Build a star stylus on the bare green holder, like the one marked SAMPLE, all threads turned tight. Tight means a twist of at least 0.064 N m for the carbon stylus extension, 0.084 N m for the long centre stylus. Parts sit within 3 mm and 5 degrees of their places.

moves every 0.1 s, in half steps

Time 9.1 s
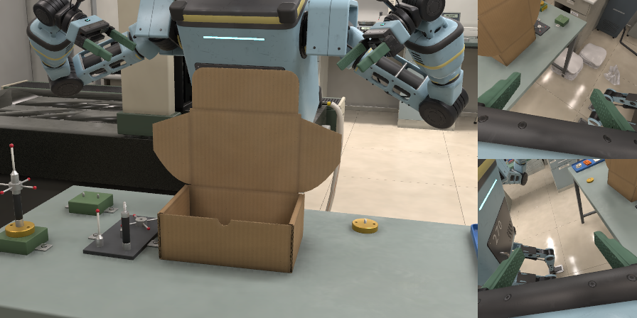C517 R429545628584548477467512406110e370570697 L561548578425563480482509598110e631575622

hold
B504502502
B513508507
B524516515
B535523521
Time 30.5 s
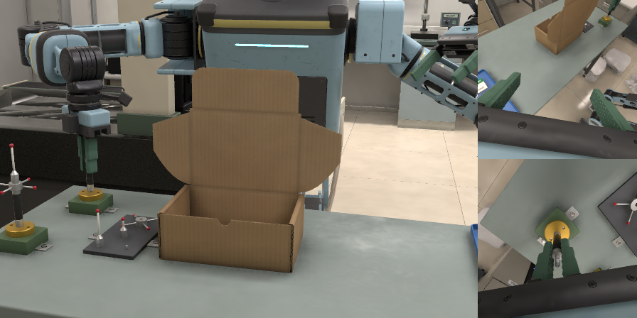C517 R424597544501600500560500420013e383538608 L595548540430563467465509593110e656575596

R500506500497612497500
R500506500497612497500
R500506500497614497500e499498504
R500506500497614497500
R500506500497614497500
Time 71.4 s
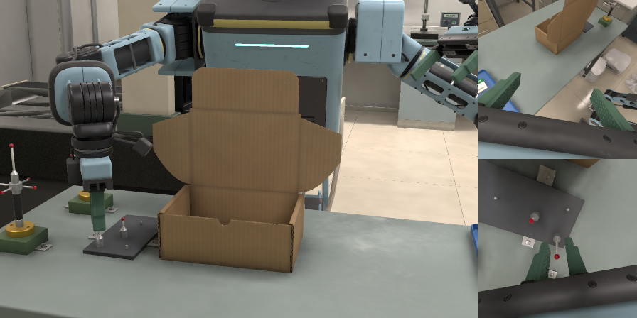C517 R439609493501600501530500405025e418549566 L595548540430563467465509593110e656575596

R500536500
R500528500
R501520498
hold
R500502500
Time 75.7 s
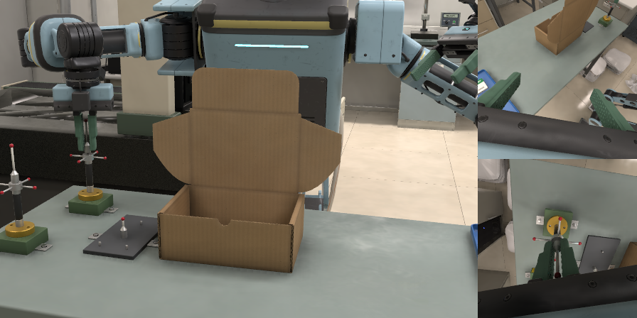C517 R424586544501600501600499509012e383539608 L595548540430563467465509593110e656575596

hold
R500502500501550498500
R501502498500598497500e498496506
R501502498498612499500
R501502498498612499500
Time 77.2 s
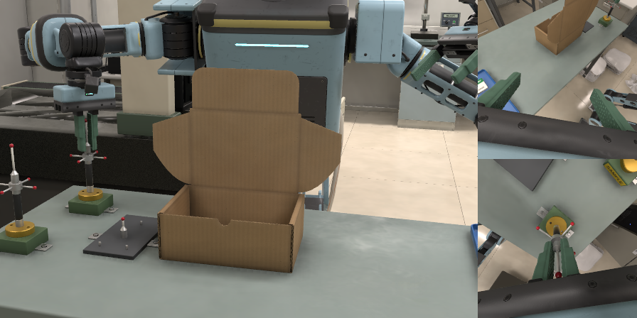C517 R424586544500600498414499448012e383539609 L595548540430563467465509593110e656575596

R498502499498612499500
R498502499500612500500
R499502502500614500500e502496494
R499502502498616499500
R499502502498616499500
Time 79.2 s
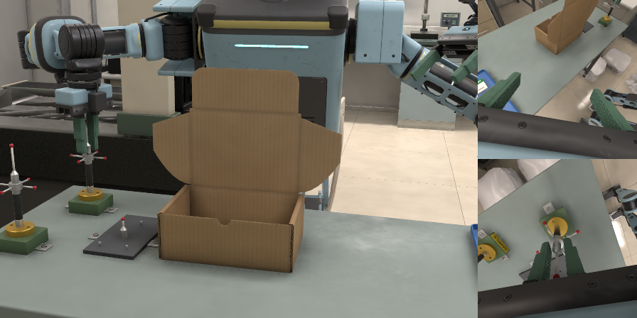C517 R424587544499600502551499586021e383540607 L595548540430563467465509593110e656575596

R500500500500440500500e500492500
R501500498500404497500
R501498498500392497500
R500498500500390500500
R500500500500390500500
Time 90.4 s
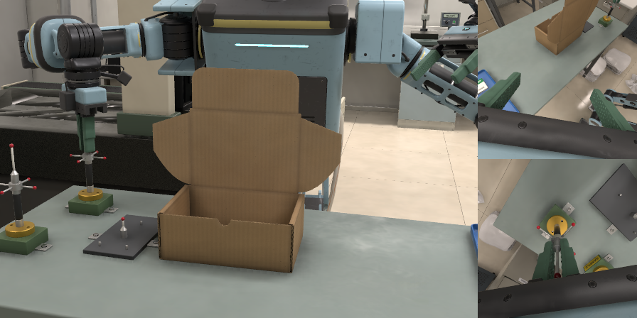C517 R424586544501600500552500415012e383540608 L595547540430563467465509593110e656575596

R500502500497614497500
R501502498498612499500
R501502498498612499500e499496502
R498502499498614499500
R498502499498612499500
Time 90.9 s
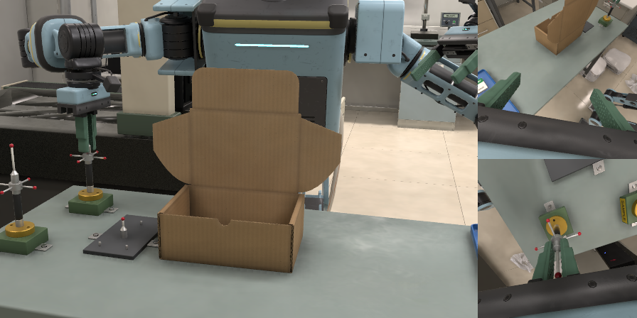C517 R424586544500600499451500413012e383540608 L595548540430563467465509593110e656576596

R500502500498612499500
R500502500498612499500
R500502500498612499500e499496502
R498502499498612499500
R498502499498614499500
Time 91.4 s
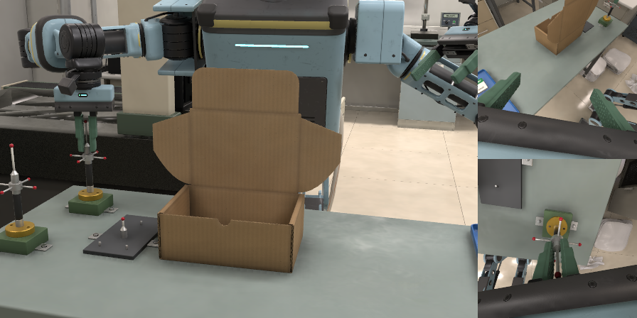C517 R424587544500600499400500500012e383540608 L595548540430563467465509593110e656576596

R500502500498614499500
R500502500498616499500
R500502500498618499500e500498500
R498502499498620499500
R498502499498618499500
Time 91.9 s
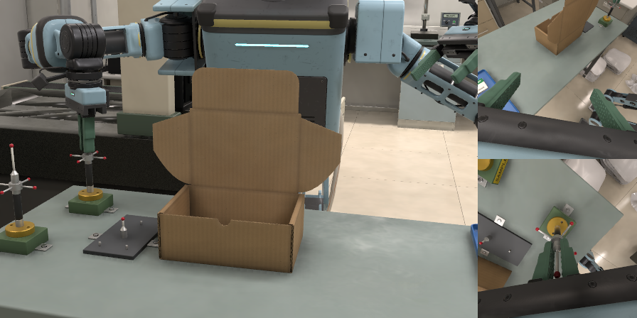C517 R424587544499600500455499589012e383540608 L595548540430563467465509593110e656575596

R500502500498616499500
R500502500498618499500e499498502
R500502500500618497500
R500502500500588497500
R501502498498540499500
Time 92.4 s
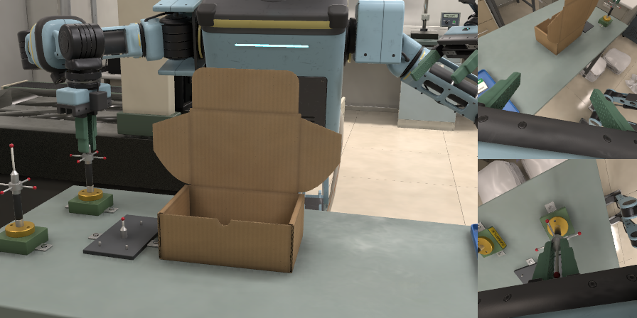C517 R424587544499600501546499589012e383541607 L595548540430563467465509593110e656576596

hold
hold
R500502500500498500510
hold
hold
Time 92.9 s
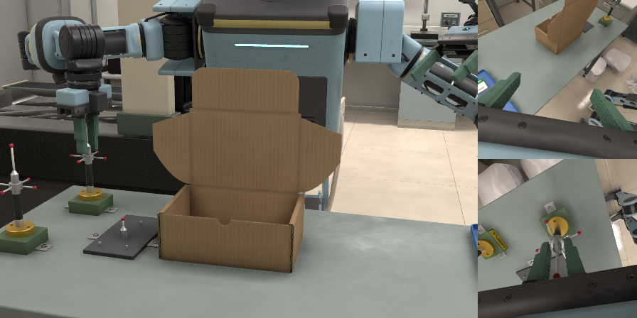C517 R424587544499600501546499589022e383541607 L595548540430563467465509593110e656575596

hold
hold
R500500500500472500500
R500498500500428500500
R500498500501400498500
R500498500501392498500e499494502
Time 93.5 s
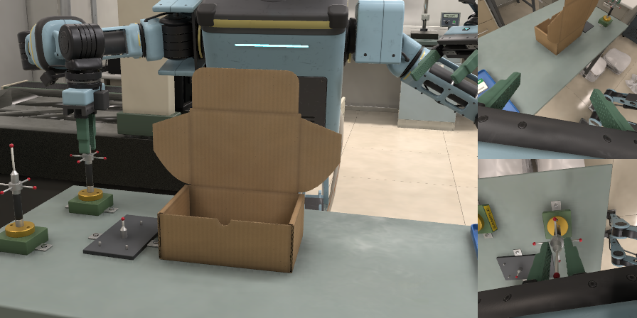C517 R424587544500600501503499600022e383541607 L595548540430563467465509593110e656575596

R501500498500392500500
R500500500500392500500
R500500500500390500500
R500500500500390500500
R500500500500392500500e500494500
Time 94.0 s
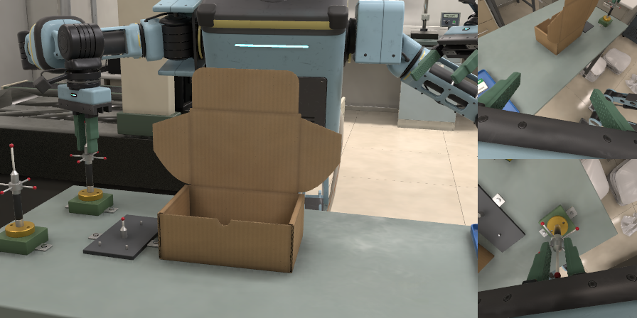C517 R424587544500600501416500554022e383541608 L595548540430563467465509593110e656575596

R500500500500392500500
R500500500500392500500
R500500500500390500500
R500500500500390500500
R500500500500392500500
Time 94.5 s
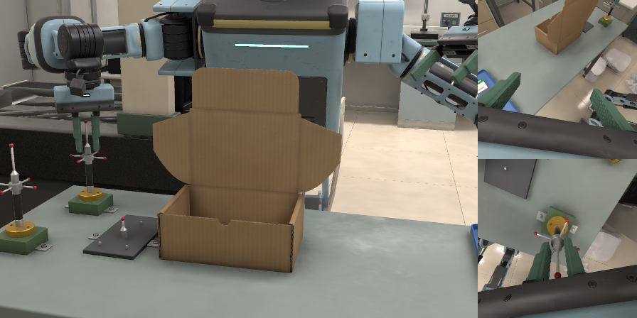C517 R424587544501600501410501456022e383541608 L595548540430563467465509593110e656575596

R500500500500392500500e500494500
R500500500499390502500
R498500499499390502500
R500500500500390500500
R500500500500392500500
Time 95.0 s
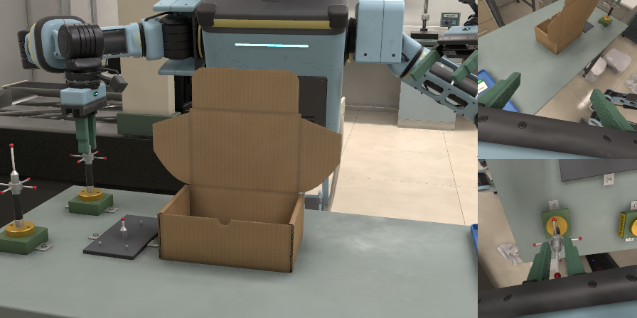C517 R424587544501600500492501400022e383540608 L595548540430563467465509593110e656576596

R500500500502392501500
R500500500502392501500e500494497
R500500500500392500500
R500500500500392500500
R500500500500390500500
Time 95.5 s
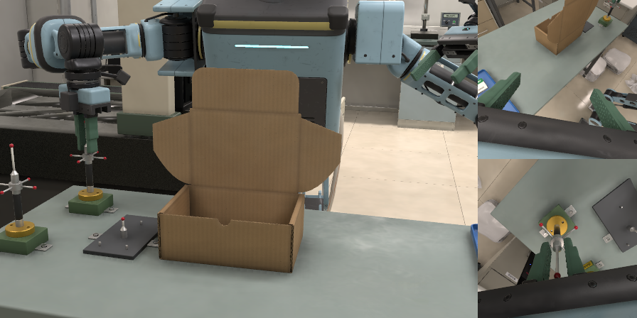C517 R424587544501600501581500441022e383540608 L595548540430563467465509593110e657575596

R500500500500390500500
R500500500500392500500e501494498
R500500500500420500500
R500500500500464500500
hold
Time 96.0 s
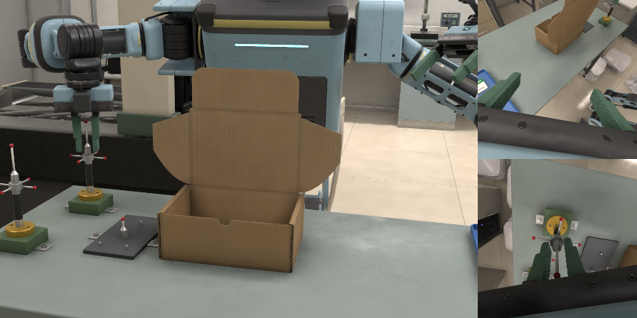C517 R424587544501600501599499515022e383540608 L595548540430563467465509593110e656576596

hold
R500500500499500502478
hold
hold
hold
hold
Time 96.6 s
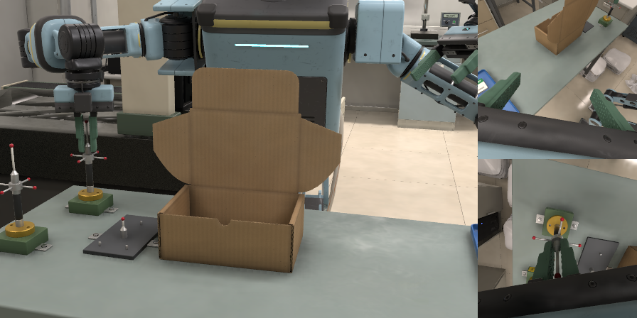C517 R424587544501600500599499515012e383540608 L595548540430563467465509593110e656576596

R500500500500532500500
R500500500501580498500
R500500500500608497500
R500500500500616497500
R500500500498618499500e500496500
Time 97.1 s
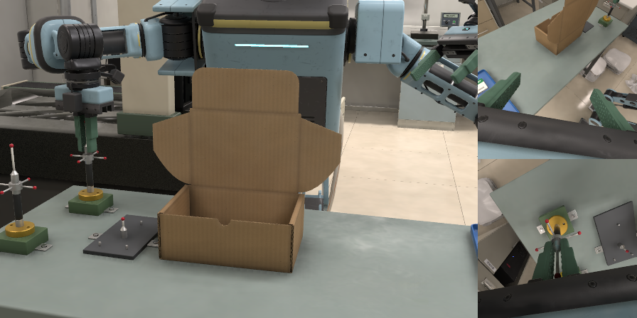C517 R424587544501600500584499446012e383541608 L595548540430563467465509593110e656575596

R501502498498618499500
R500502497498616499500
R500502497498614496500
R498502499497614497500
R498502499497612497500e499496504
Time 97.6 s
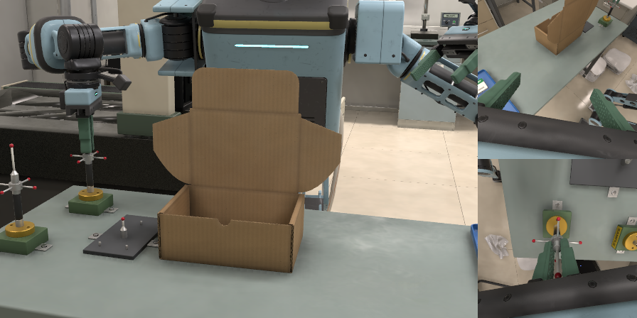C517 R424587544501600500491500400012e383541608 L595547540430563467465509593110e656575596

R500502497498612499500
R500502497498612499500
R498502499497612500500
R498502499497612500500
R498502499498612499500e499496502
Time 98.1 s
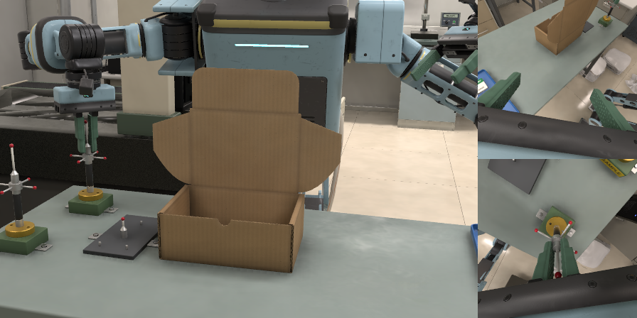C517 R424587544500600499409499459012e383541608 L595548540430563467465509593110e656576596

R498502499498612499500
R497502500498614499500
R498502499498614499500
R500502500498612499500
R500502500498614499500e500498500
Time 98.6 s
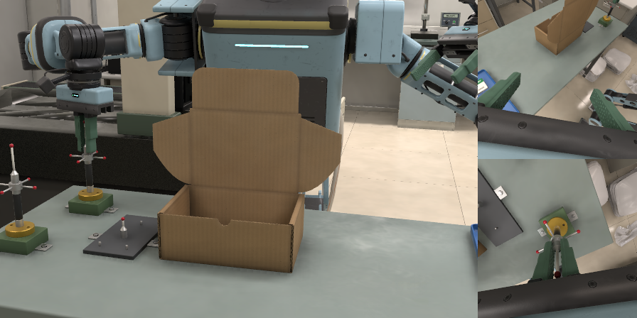C517 R423587544499600500420499559012e383541608 L595548540430563467465509593110e656576596

R500502500498618499500
R500502500498618499500
R500502500498618499500
R500502500500618497500e500498500
R500502500500610497500
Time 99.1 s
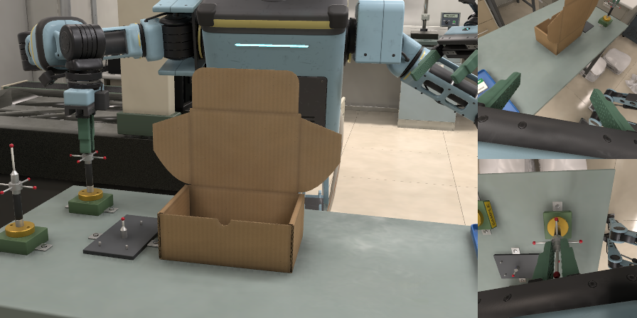C517 R424587544499600501518499598012e383541607 L595548540430563467465509593110e656575596

R500502500498568499500
R500502500500524500500
R500502500500504500500
hold
hold
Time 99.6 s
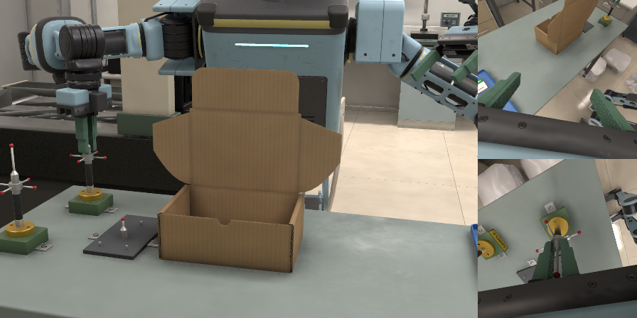C517 R424587544499600501547499588012e383541607 L595548540430563467465509593110e656576596

R500502500500498500510
R500502500500498500509
hold
hold
R500500500500492500500
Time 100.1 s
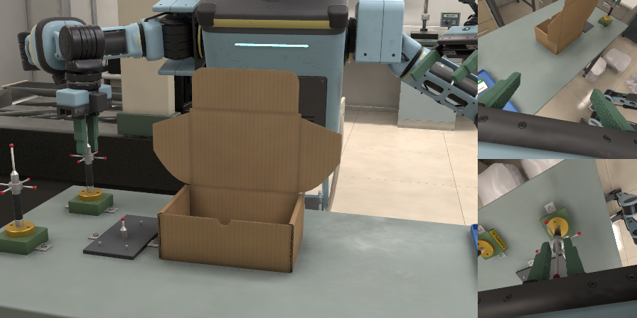C517 R424587544499600501546499589021e383541607 L595548540430563467465509593110e656575596

R500498500500452500500
R501498498501408498500
R501498498501386498500
R500498500501382498500e499494502
R500498500500384500500
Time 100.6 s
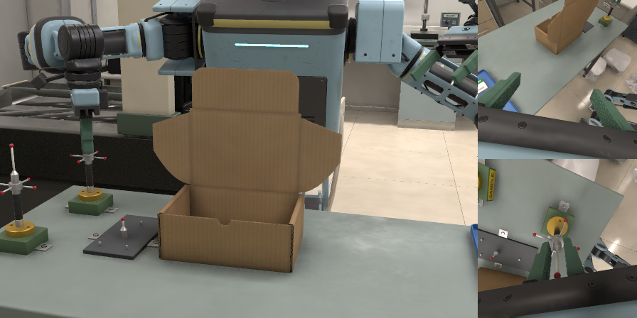C517 R424587544500600501458499591021e383541607 L595548540430563467465509593110e656576596

R500500500500384500500
R500500500500382500500
R500500500500384500500
R500500500500384500500e499494502
R500500500500382500500
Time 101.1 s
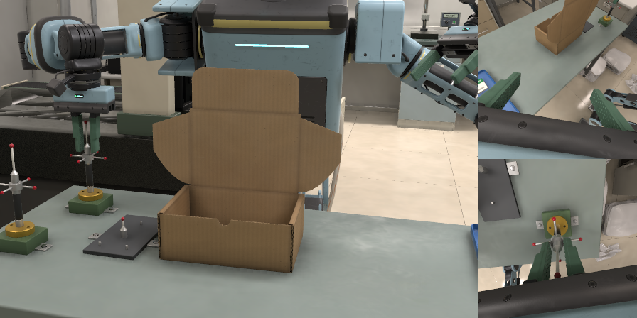C517 R424587544500600501400500504021e383541607 L595548540430563467465509593110e656576596

R500500500500382500500
R500500500500382500500
R500500500500382500500
R500500500500382500500e500496500
R500500500500382500500
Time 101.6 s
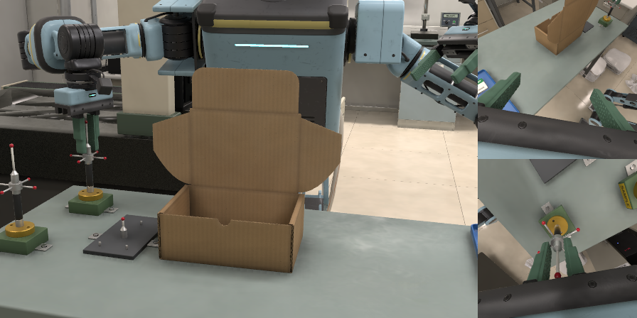C517 R424587544501600501452501412021e383541608 L595547540430563467465509593110e656575596

R500500500500384500500
R500502500500384500500
R500500500500382500500
R500498500499382502500e500494500
R500500500499384502500
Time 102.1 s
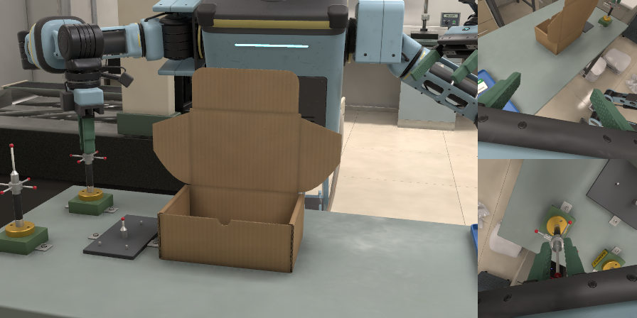C517 R424587544500600500557500418021e383541608 L595548540430563467465509593110e656575596

R500500500500384500500
R500502500502384501500
R500500500502382501500
R500500500500390500500e500494500
R500500500500432500500
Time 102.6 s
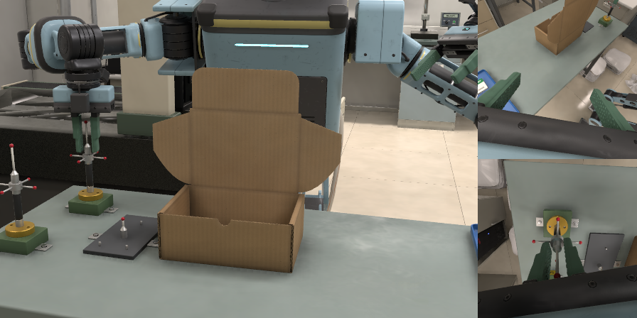C517 R424587544501600501600499507021e383540608 L595548540430563467465509593110e656575596

R500498500500476500500
R500500500
hold
R500500500500500500479
R500500500
hold
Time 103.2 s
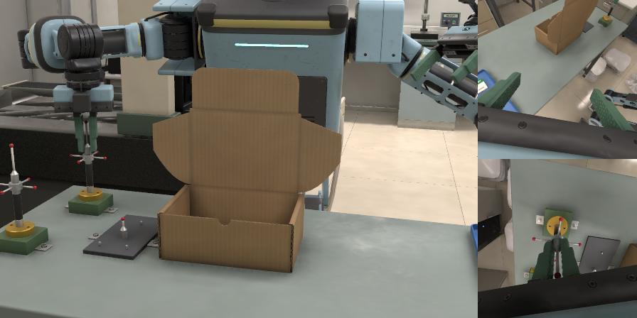C517 R424587544501600501599499511012e383540608 L595548540430563467465509593110e656576596

hold
R500500500500510500500
R500500500500550500500
R500502500498592499500
R500502500498612499500
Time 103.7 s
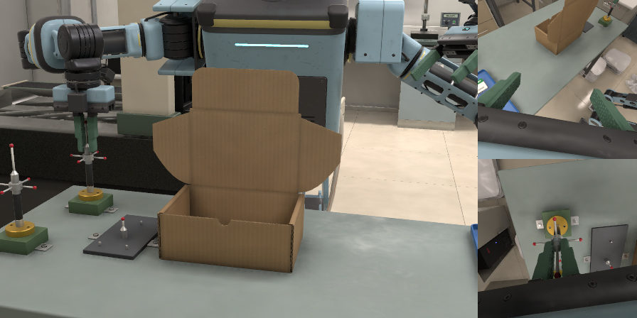C517 R424587544501600501597499475012e383540608 L595548540430563467465509593110e656575596

R501502498498618499500
R501502498500618497500e499496502
R500502497498616496500
R498502499497618497500
R500502497498618499500
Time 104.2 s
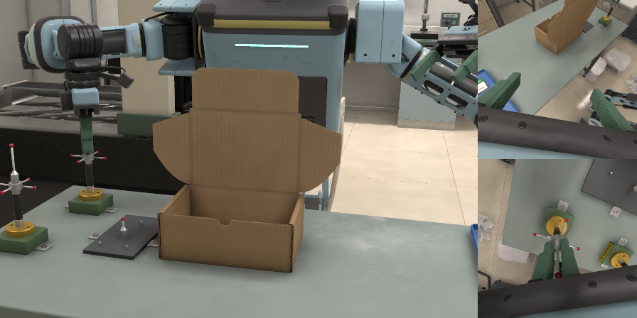C517 R424587544501600500521499402012e383541608 L595548540430563467465509593110e656576596

R500502497498616499500
R500502497498618499500e499496502
R498502499497618497500
R498502499496616499500
R498502499497616500500
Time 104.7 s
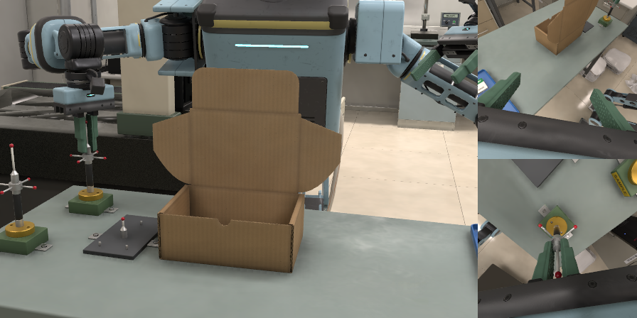C517 R424587544500600499422500437012e383541608 L595548540430563467465509593110e656576596

R498502499498616499500
R498502499498618499500e500498500
R498502499498618499500
R498502499498618499500
R498502499498618499500
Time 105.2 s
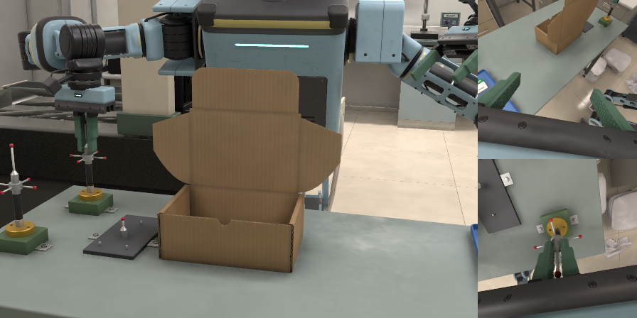C517 R424587544499600499409500541012e383541608 L595548540430563467465509593110e656576596

R500502500498618499500e500500500
R500502500501618498500
R500502500500618497500
R500502500498618499500e499500502
R500502500498618499500
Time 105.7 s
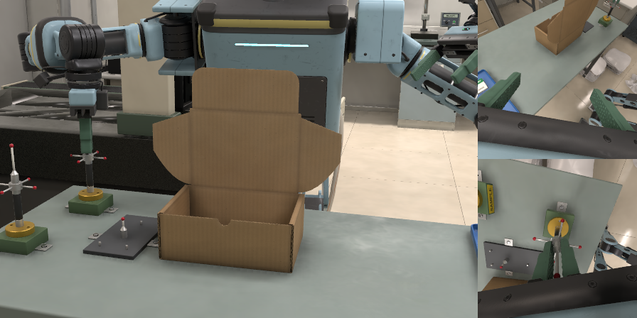C517 R423587544499600500496500600013e383541607 L595548540430563467465509593110e656576596

R502502501500610497500
R501502498500568497500
R500502500500526500500
hold
hold
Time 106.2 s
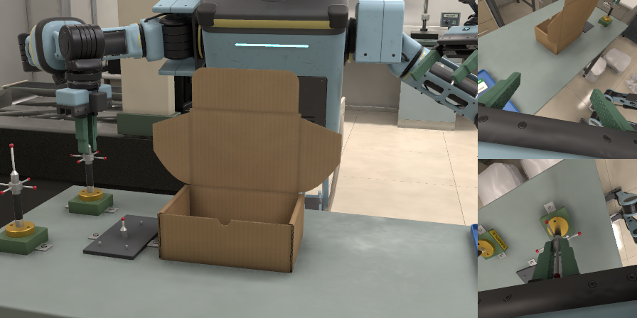C517 R424587544499600501547499588012e383542607 L595548540430563467465509593110e656575596

R498502499500500500540
R498502499500500500540
R500500500500500500540
hold
hold
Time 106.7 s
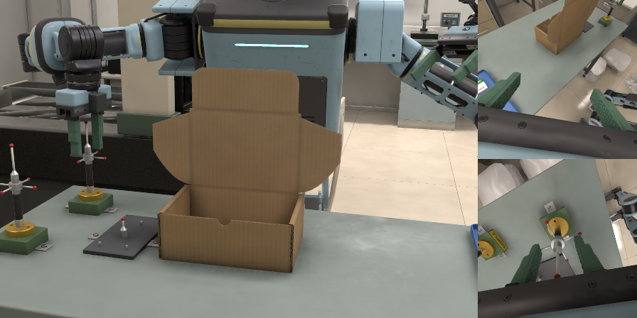C517 R424587544500600501547499588052e383542607 L595548540430563467465509593110e656575596

hold
hold
hold
R500498500500494500500
R500484500500472500500
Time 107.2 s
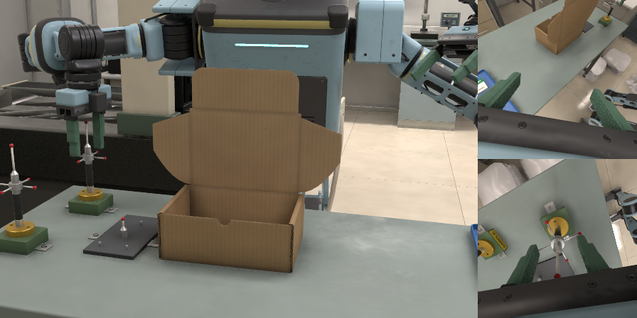C517 R424587544500600501545499589060e383542607 L595548540430563467465509593110e656575596

R500466500500448500500
R500452500496426502500e497478503
R500446500493412502500
R500444500486408504500
R501446498479410506500
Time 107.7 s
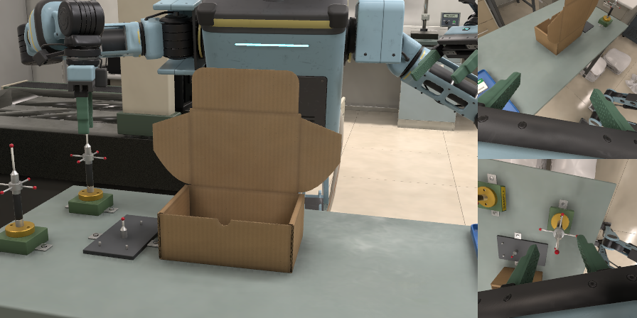C517 R424575544500600494478505597060e383537609 L595548540430563467465509593110e656575596

R501448498473414511500
R500450500467420514500
R501454498465426517500
R500456497462434521500
R500458497460440524500
